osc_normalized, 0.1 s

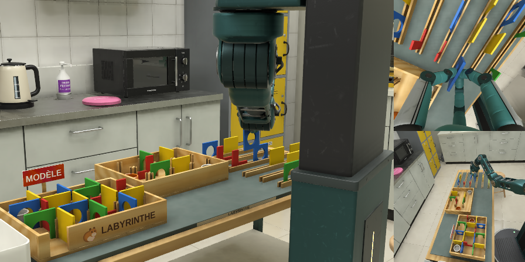R 347 -560 163, -4 -18 -98, -97 25 -1, 2, tips 0 -14 152, 5 3 151, -6 4 150. Base. Camera -377 865 486, 54 -82 -20, -83 -55 0

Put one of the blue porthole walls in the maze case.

[0.110, 0.088, 0.005, 0.000, 0.000, 0.000, 1.00, 0.000, 0.000, 0.000, 0.000, 0.000, 0.000, 0.000, 0.000, 0.000, 0.000, 0.000, 0.000]
